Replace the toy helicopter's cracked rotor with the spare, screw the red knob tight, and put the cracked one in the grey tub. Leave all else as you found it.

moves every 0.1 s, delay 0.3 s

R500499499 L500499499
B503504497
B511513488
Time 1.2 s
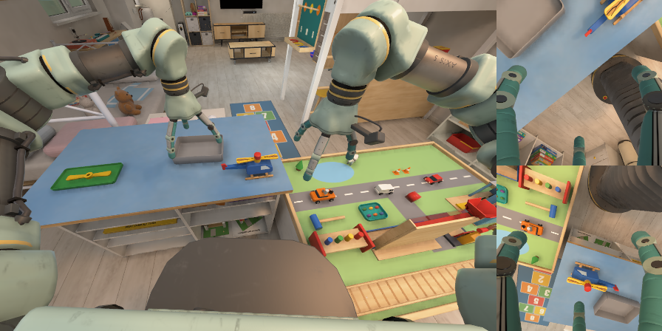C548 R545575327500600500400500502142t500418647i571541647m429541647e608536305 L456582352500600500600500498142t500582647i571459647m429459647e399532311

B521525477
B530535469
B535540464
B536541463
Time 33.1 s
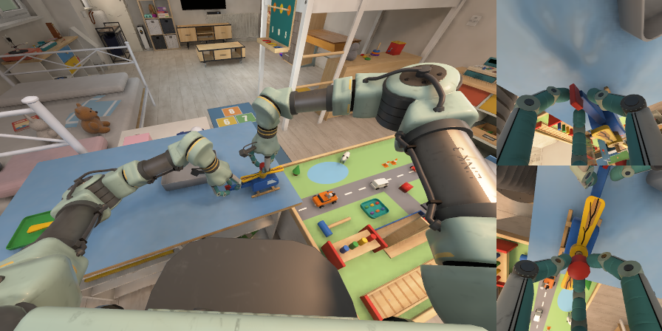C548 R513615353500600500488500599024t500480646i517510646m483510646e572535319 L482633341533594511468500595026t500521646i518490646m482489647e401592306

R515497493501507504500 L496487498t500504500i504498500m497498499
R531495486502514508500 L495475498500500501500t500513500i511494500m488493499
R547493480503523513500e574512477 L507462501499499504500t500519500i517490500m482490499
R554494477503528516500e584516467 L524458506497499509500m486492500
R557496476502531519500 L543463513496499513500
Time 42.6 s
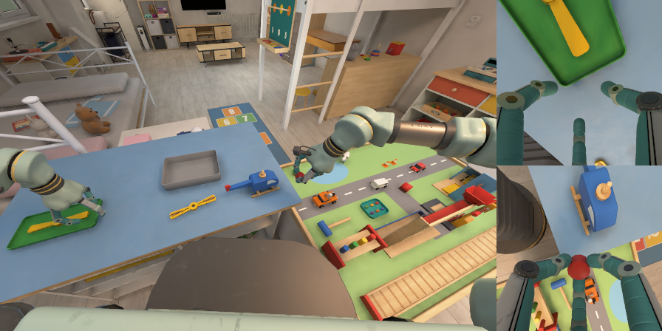C548 R545614340468594513547503588024t500480647i517510646m483510646e621546293 L359634317500600500467500594065t500541647i535480647m465480647e354556248

L450502493
L467501495
hold
L495499498
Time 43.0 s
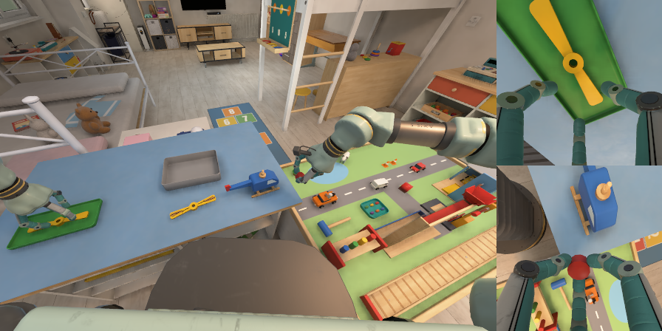C548 R545614340468594513547503588024t500480647i517510646m483510646e621546293 L335635314501600500467500594065t500541647i535480647m465480647e354556248

Rt499507497i493495497m510495496
hold
hold
hold
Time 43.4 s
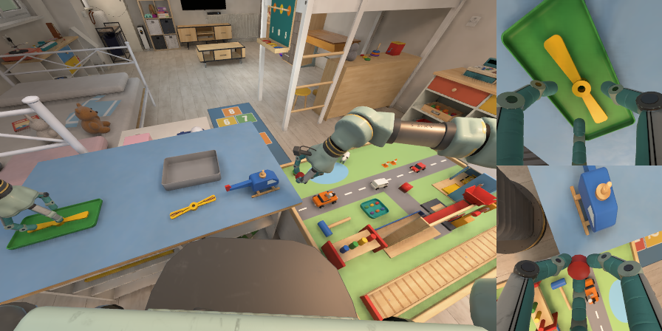C548 R545614340468594513547503588024t500480647i517510646m483510646e621546293 L327636313500600500467500594065t500541647i535480647m465480647e355558250

hold
L502498499
L503497499
hold
hold
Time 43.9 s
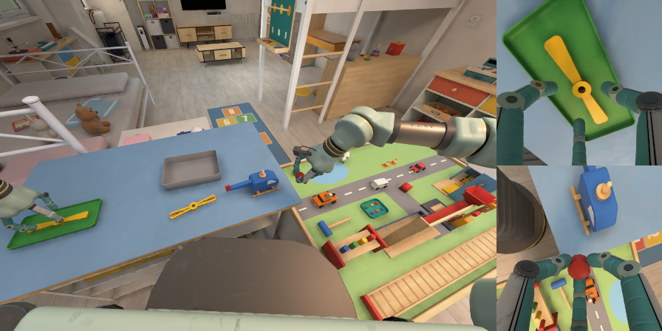C548 R545614340468594513547503588024t500480647i518510646m483510647e621546293 L327636313500600500467500594065t500541647i535480647m465480647e355558250

hold
L501506499t500497500i498501500m502501500
L502513499t500495500i496503500m505502500
L502519498t500494500i496503500
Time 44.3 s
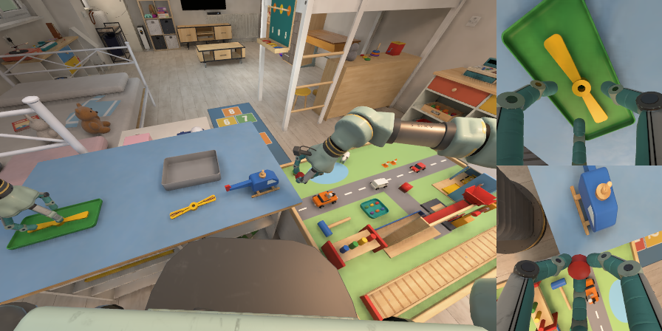C548 R545614340468594513547503588024t500480647i518510646m483510647e621546293 L327636313500600500467500594065t500541647i535480647m465480647e355558250

Rt499507497i492496496m509493495 L502518498t500494500i496503500m504503500
L501515498t500494500i495502500m504503500
L501511499t500494500i495502500m504503500
L501506499t500494500i495502500m505503500
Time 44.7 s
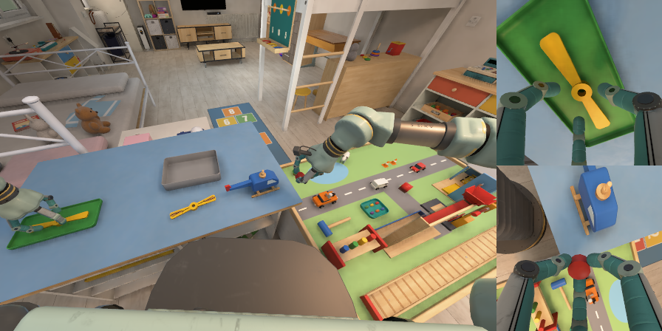C548 R545614340468594513547503588024t500480647i518510646m483510647e621546293 L327641313500600500467500594056t500535647i532482647m469482647e355559251

Lt500494500i496503500m505502500
Lt500494500i496503500m505502500
Lt500494500i496503500m505503500
Lt500499500i495503500m504503500
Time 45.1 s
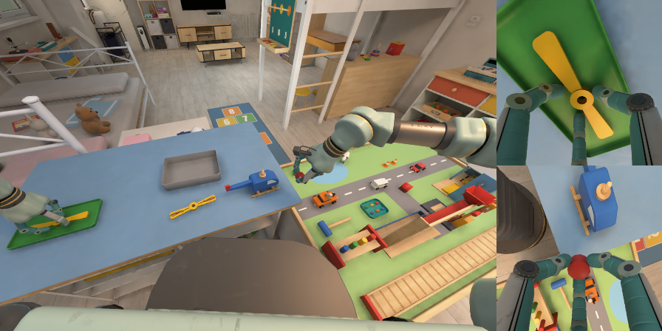C548 R545614340468594513547503588024t500480647i518510646m483510646e621546293 L327645313500600500467500594042t500528647i526485647m474485647e355560252

L501499499i495503500m505504500
L501499499t500500499i495504499m505504499
Li495504499m505504499
Li495504499m505504499
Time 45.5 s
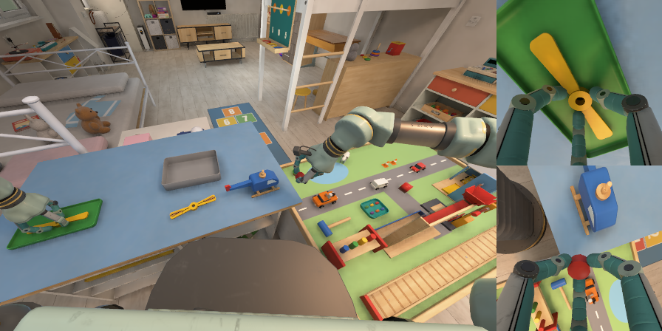C548 R545614340468594513547503588024t500480647i518510646m483510646e621546293 L327645313500600500467500594034t500525648i522487647m479487647e355561252

hold
L503490500i496503500m504503500
L508475500t500496499i497502499m502502499
Ri493497497 L520463503t500492497i493505496m506505496
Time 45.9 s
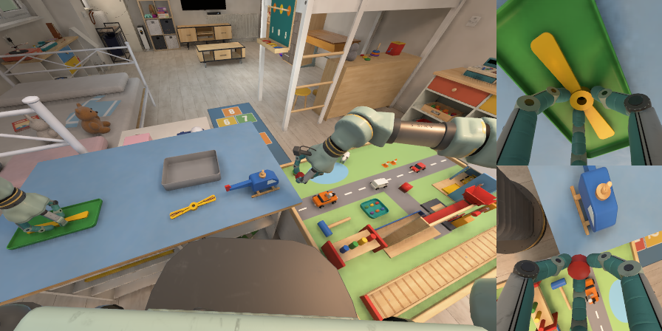C548 R545614340468594513547503588024t500480647i518510646m483510646e621546293 L327645313500600500467500594029t500527647i518489647m483489647e355561252

L538460506t500489496i489507494m510507494
L554465510t500489496m511507494
L563472512i490507495
R501499500 L566478513i490508495
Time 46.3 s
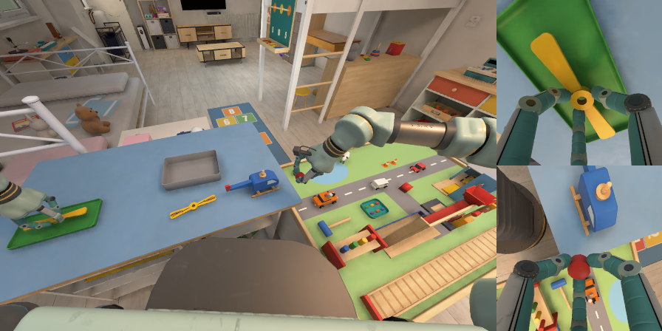C548 R545614340468594513547503588024t500480647i518510646m483510646e621546293 L331637313500600500467500594027t500526647i517489647m484490646e355558250

L568482513m510506495
L569484513
L569486513
L569486513e505508529
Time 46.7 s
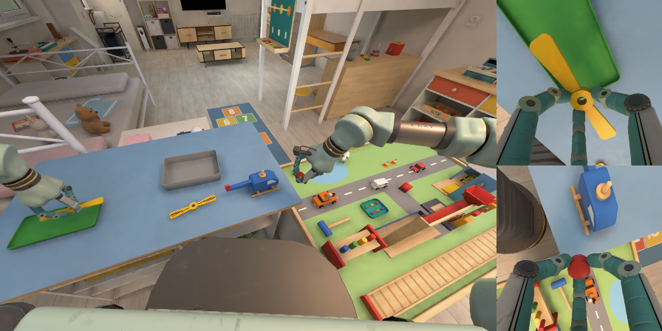C548 R545614341468594513547503588024t500480647i518510646m483510646e621546293 L352628318499600500467499594026t500526647i516489647m485490646e354555248

L570488513e508508534
L570489513
L569490513
L569490513
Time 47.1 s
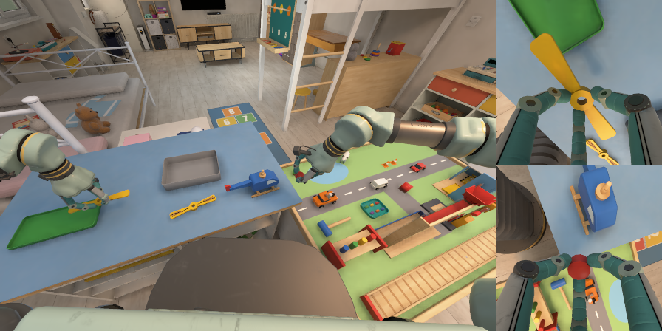C548 R545614341468594513547503588024t500480647i518510646m483510646e621546293 L376624323500600500467500594026t500526647i516489647m485490646e355558254

L570491513
L570491513
L570492513i491509494
L570492513
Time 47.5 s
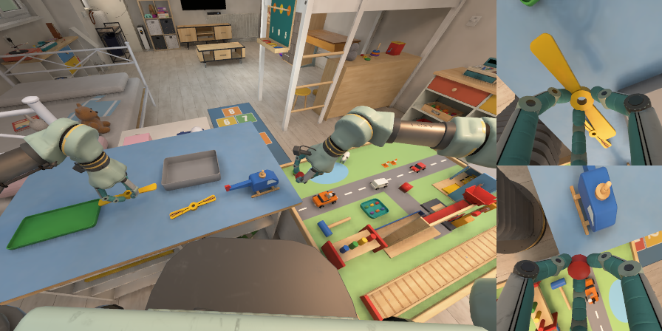C548 R545614341468594513547503588024t500480647i518510646m483510646e621546293 L399621327500600500467500594026t500526647i516489647m485490646e359561267

L569493513
L570494513500500499500
L570494513
L570494513
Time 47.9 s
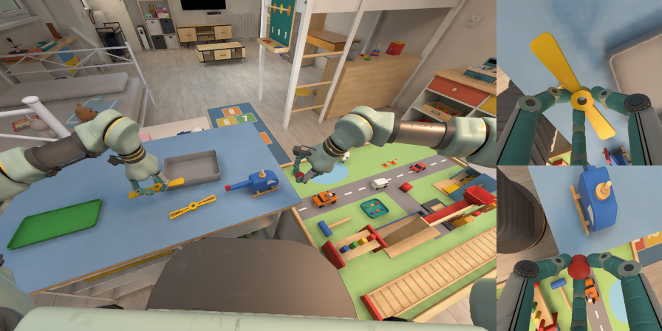C548 R545614340468594513547503588024t500480647i518510646m483510646e621546293 L426618333500600500467500594026t500526647i517490646m485490646e372565289

L569494513
L569495513
L569495513
L569495513
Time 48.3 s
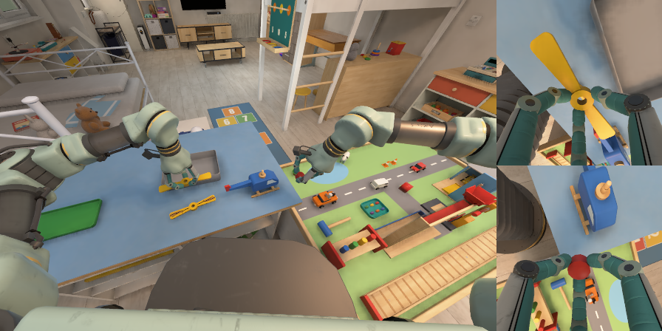C548 R545614340468594513547503588024t500480647i518510646m483510646e621546293 L447617337500600500467500594026t500526647i517490646m485490646e383567302

L569496513
L569496513i491508495m509507495
L569496513
L569497513
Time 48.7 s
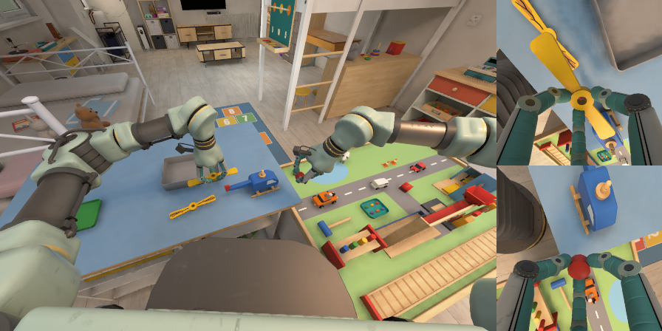C548 R545614340468594513547503588024t500480647i518510646m483510646e620546292 L471616342500600500467500594026t500526647i517490646m485490646e403567316

L568498513
L563498512
L555499510
L539500507
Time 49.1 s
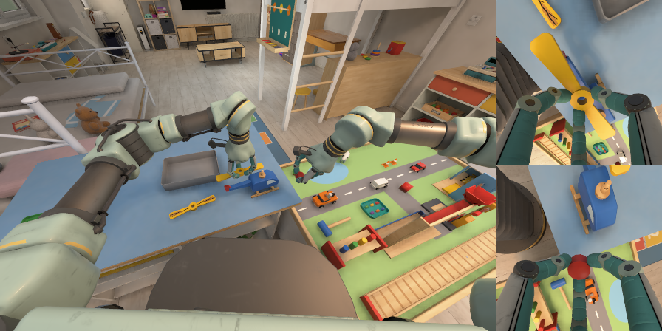C548 R545614340468594513547503588024t500480647i518510646m483510646e620546292 L495615347500600500467500594026t500526647i517490646m485491646e426566324

L521500503
hold
hold
hold
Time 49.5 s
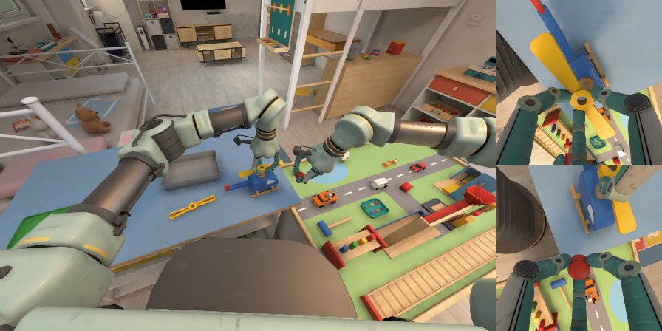C548 R545614340468594513547504588024t500480647i518510646m483510646e620546292 L513615350500600500467500594026t500526647i517490646m485491646e446564326

hold
hold
hold
L498498499
L497498499
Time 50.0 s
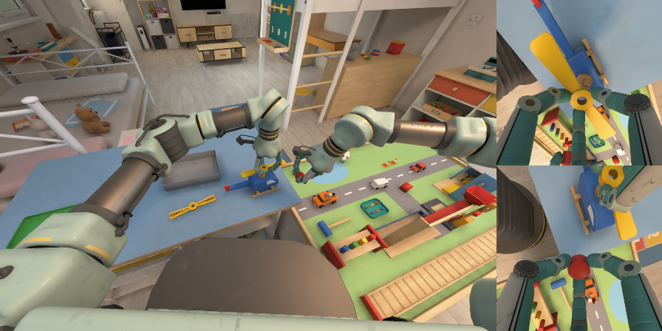C548 R545614340468594513547503588024t500480647i518510646m483510646e620546292 L514615350500600500467500594026t500526647i517490646m485491646e448564326

hold
hold
hold
L497502502i491509495m508507496
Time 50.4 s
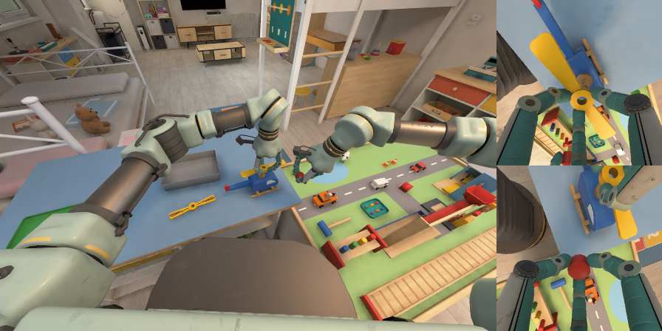C548 R545614340468594513547503588024t500480647i518510646m483510646e620546292 L514615350500600500467500594026t500526647i517490646m485491646e448564326

L496505505
L496507505
L498507502
L499508500
L499509499
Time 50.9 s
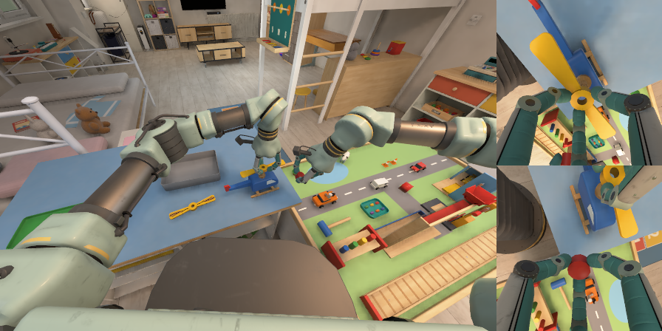C548 R545614340468594513547503588024t500480647i518510646m483510646e620546292 L513616351500600500467500594026t500526647i517490646m485491646e447565326

L499510499
L499510499
L499510499
L499510498
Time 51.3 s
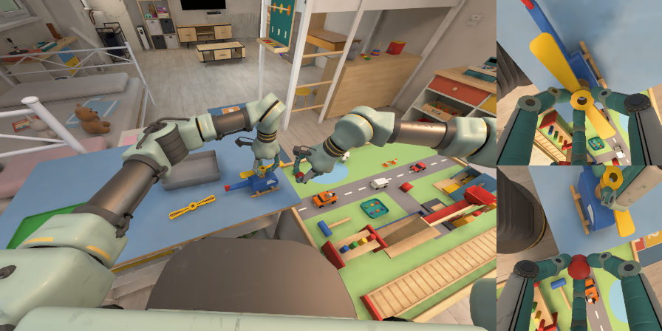C548 R545614340468594513547503588024t500480647i518510646m483510646e620546292 L513619352500600500467500594026t500526647i517490646m485491646e448567326

L499509498
L499506499
L499503499
hold
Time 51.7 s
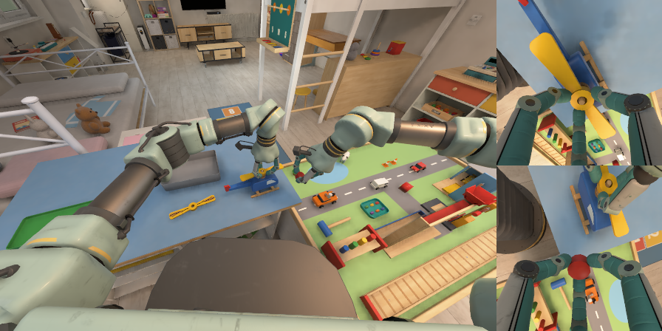C548 R545614340468594513547503588024t500480647i518510646m483510646e620546292 L513623352500600500467500594026t500526647i517490646m485491646e448569325

hold
L499499499500498500500t500492497i494507497m506504497
L499499499500497500500t500497499i498502499m502501499
L499498499t500501500i501500500m499500500
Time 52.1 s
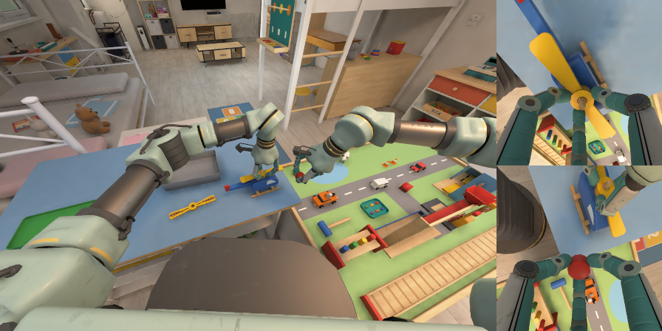C548 R545614340468594513547503588024t500480647i518510646m483510646e620546292 L513625352500600500467500594026t500526647i517490646m485491646e448570325

L499495499t500502500i502499500m498499500
L498482498t500503500i503499500m497499500
R497498500500499499500 L494470497500500499500t500504500i504498500m496498500
R486496504501493496500 L479468492502500495500t500511500i512493500m486493500
